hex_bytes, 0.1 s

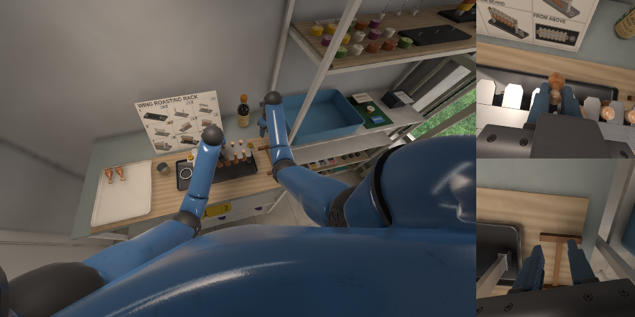R 151 691 559, 0 100 0, 87 0 50, 36. L -115 634 453, -12 87 49, 97 0 24, 21. Base. Head -14 60. Camera 824, 0 87 50, 100 0 0

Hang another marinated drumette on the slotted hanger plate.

8008008008008008009DE7C47FF7E7800800800ABB800800800800800
